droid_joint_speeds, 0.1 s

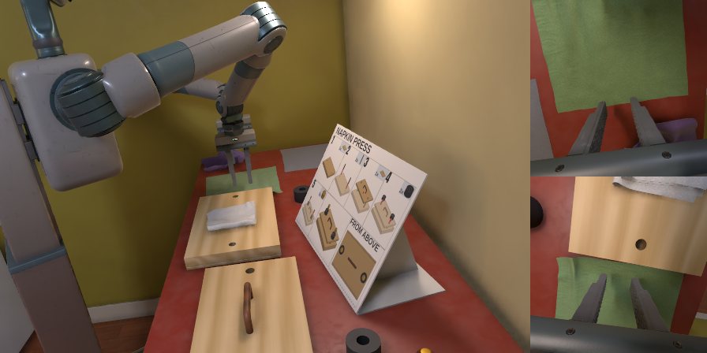R joints 105 3 -129 104 -83 50 32, 510 28 60, 0 0 -100, -88 48 0, 41. L joints 84 40 -100 98 83 -77 -60, 619 231 59, 0 0 -100, -88 48 0, 41. Torso joints 749. Base. Camera -73 -1126 565, 47 80 -36, 83 -54 -14

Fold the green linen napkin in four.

[-0.17, 0.02, -0.01, -0.06, -0.17, 0.01, 0.04, 0.68, -0.12, -0.03, 0.00, -0.11, 0.00, 0.09, 0.03, 0.68, 0.004, 0.000, 0.000, 0.00]
